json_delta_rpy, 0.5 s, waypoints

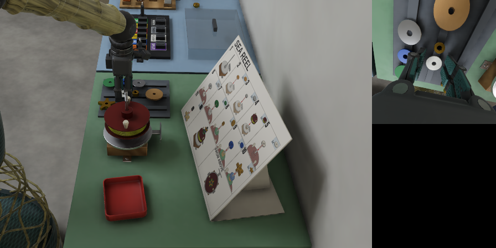R 512 265 30, 0 0 -100, 29 -96 0, 46. Camera 926 -758 881, -15 73 -67, 97 25 6

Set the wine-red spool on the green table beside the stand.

{"arm": {"position": {"x": 9.6, "y": -19.6, "z": 140.0}}}
